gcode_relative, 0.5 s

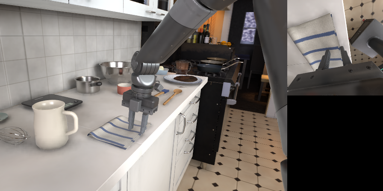R 581 87 941, 7 7 -99, -70 -70 -10, 34. Camera -28 284 1257, 90 -32 -30, -32 -95 4

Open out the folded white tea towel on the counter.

G91 G1 X-0.2 Y-0.4 Z-9.2
